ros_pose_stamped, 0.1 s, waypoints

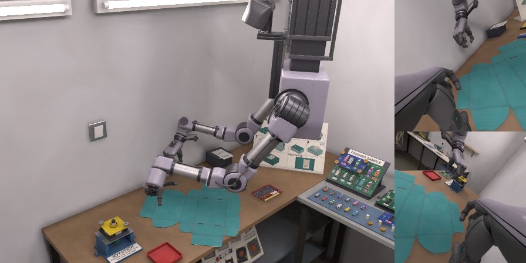R 566 -157 141, -3 12 -99, 46 88 9, 29, tips 16 16 108, 24 77 109, 5 43 74, -11 40 66, -27 38 60. L 566 141 139, -3 -13 -99, -45 89 -10, 29, tips 15 -16 108, 24 -77 110, 5 -44 75, -11 -40 67, -27 -37 59. Base. Camera 143 1550 1119, 16 -90 -40, -98 -18 2
right_pose: {position: {x: 0.5659, y: -0.1566, z: 0.1412}, orientation: {x: -0.238, y: -0.969, z: -0.055, w: 0.028}}
right_gripper: {position: 0.0289}
right_thumb: {thumb_x: 0.0155, thumb_y: 0.0162, thumb_z: 0.1084}
right_index: {index_x: 0.0237, index_y: 0.0769, index_z: 0.1095}
right_middle: {middle_x: 0.0050, middle_y: 0.0433, middle_z: 0.0738}
right_ring: {ring_x: -0.0113, ring_y: 0.0401, ring_z: 0.0661}
right_little: {little_x: -0.0270, little_y: 0.0376, little_z: 0.0596}
left_pose: {position: {x: 0.5659, y: 0.1412, z: 0.1386}, orientation: {x: 0.229, y: -0.971, z: 0.060, w: 0.030}}
left_gripper: {position: 0.0293}
left_thumb: {thumb_x: 0.0154, thumb_y: -0.0158, thumb_z: 0.1084}
left_index: {index_x: 0.0236, index_y: -0.0766, index_z: 0.1099}
left_middle: {middle_x: 0.0050, middle_y: -0.0437, middle_z: 0.0745}
left_ring: {ring_x: -0.0113, ring_y: -0.0401, ring_z: 0.0666}
left_little: {little_x: -0.0270, little_y: -0.0372, little_z: 0.0593}
base: {forward: 0.0000, left: 0.0000, turn_left: 0.000}

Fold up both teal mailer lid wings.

right_pose: {position: {x: 0.5660, y: -0.1565, z: 0.1057}, orientation: {x: -0.238, y: -0.969, z: -0.055, w: 0.029}}
right_gripper: {position: 0.0292}
right_thumb: {thumb_x: 0.0154, thumb_y: 0.0162, thumb_z: 0.1083}
right_index: {index_x: 0.0236, index_y: 0.0770, index_z: 0.1093}
right_middle: {middle_x: 0.0050, middle_y: 0.0433, middle_z: 0.0742}
right_ring: {ring_x: -0.0113, ring_y: 0.0401, ring_z: 0.0660}
right_little: {little_x: -0.0268, little_y: 0.0373, little_z: 0.0598}
left_pose: {position: {x: 0.5661, y: 0.1412, z: 0.1032}, orientation: {x: 0.230, y: -0.971, z: 0.061, w: 0.030}}
left_gripper: {position: 0.0284}
left_thumb: {thumb_x: 0.0154, thumb_y: -0.0156, thumb_z: 0.1084}
left_index: {index_x: 0.0237, index_y: -0.0768, index_z: 0.1103}
left_middle: {middle_x: 0.0050, middle_y: -0.0437, middle_z: 0.0740}
left_ring: {ring_x: -0.0113, ring_y: -0.0408, ring_z: 0.0661}
left_little: {little_x: -0.0269, little_y: -0.0373, little_z: 0.0592}
base: {forward: 0.0000, left: 0.0003, turn_left: 0.000}
